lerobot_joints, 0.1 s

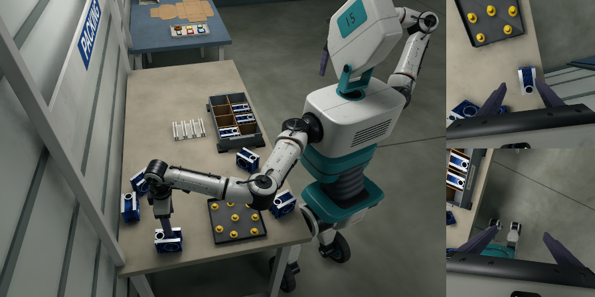R joints 150 41 -110 108 -43 97 -118, 330 -173 329, 0 0 -100, 0 -100 0, 128. L joints 83 130 -79 77 94 -96 17, 41 736 126, 1 -1 -100, -93 37 -1, 80. Torso joints 321. Base. Camera -564 810 1038, 65 -30 -70, -44 -90 -1
{"right_j1.pos": 149.5, "right_j2.pos": 40.9, "right_j3.pos": -110.2, "right_j4.pos": 108.4, "right_j5.pos": -42.6, "right_j6.pos": 97.4, "right_j7.pos": -117.5, "right_grip.pos": 100, "left_j1.pos": 83.0, "left_j2.pos": 129.6, "left_j3.pos": -79.3, "left_j4.pos": 77.5, "left_j5.pos": 93.8, "left_j6.pos": -96.3, "left_j7.pos": 17.1, "left_grip.pos": 62, "t1.pos": 320.5, "forward.pos": 0.0, "left.pos": 0.0, "turn_left.pos": 0.0}

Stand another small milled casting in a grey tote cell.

{"right_j1.pos": 149.5, "right_j2.pos": 40.9, "right_j3.pos": -110.2, "right_j4.pos": 108.3, "right_j5.pos": -42.6, "right_j6.pos": 97.4, "right_j7.pos": -117.5, "right_grip.pos": 100, "left_j1.pos": 83.1, "left_j2.pos": 128.8, "left_j3.pos": -80.8, "left_j4.pos": 72.7, "left_j5.pos": 92.9, "left_j6.pos": -94.9, "left_j7.pos": 12.9, "left_grip.pos": 62, "t1.pos": 320.5, "forward.pos": 0.1, "left.pos": -0.1, "turn_left.pos": 0.0}
